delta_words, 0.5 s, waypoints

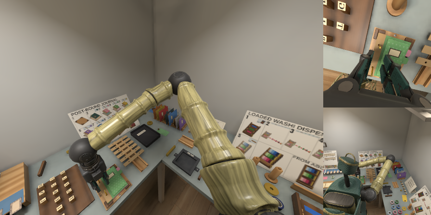R -288 564 266, -1 100 0, 67 1 74, 29. Base. Head -29 30. Camera 634, 0 50 87, 100 0 0

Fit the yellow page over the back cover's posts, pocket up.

R right 28 up 72 away 110 cw 14 tipleft 3 B500500500
